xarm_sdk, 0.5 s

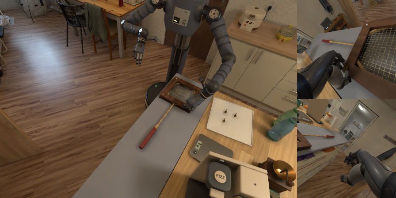R 508 -130 163, 36 10 -93, 90 24 38, 42, tips 15 18 124, 24 75 126, 6 75 126, -10 40 66, -22 39 59. L 611 333 33, -1 1 -100, -74 68 1, 6, tips 17 -32 106, 18 -63 108, 7 -44 74, -10 -40 66, -21 -39 60. Base. Camera 1412 364 967, -59 -26 -76, -47 88 7
right.set_servo_cartesian([508.5, -129.9, 163.0, 157.9, -0.1, 104.9])
right.set_gripper_position(371)
right.move_thumb(15.1, 18.3, 124.3)
right.move_index(23.8, 74.9, 125.5)
right.move_middle(6.3, 75.5, 125.9)
right.move_ring(-9.9, 39.9, 66.1)
right.move_little(-21.7, 39.4, 59.3)
left.set_servo_cartesian([610.8, 333.4, 33.1, 179.3, 0.2, -132.6])
left.set_gripper_position(52)
left.move_thumb(16.8, -32.3, 106.1)
left.move_index(17.7, -62.6, 108.0)
left.move_middle(6.7, -43.7, 73.6)
left.move_ring(-9.9, -40.3, 65.8)
left.move_little(-21.3, -39.2, 59.6)
base.move(0.0, 0.0, 0.0)

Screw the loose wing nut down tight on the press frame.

right.set_servo_cartesian([508.6, -130.0, 162.9, 157.9, -0.2, 105.0])
right.move_thumb(15.1, 17.9, 124.3)
right.move_index(23.8, 75.5, 125.5)
right.move_ring(-9.9, 39.9, 66.2)
right.move_little(-21.5, 39.4, 59.3)
left.set_servo_cartesian([612.7, 332.2, 36.3, 179.9, 0.0, -156.5])
left.set_gripper_position(41)
left.move_thumb(16.8, -32.3, 107.1)
left.move_index(18.0, -61.4, 107.4)
left.move_middle(6.6, -43.6, 73.4)
left.move_ring(-10.0, -40.3, 65.6)
left.move_little(-21.0, -39.0, 59.7)
base.move(0.0, 0.1, 0.0)
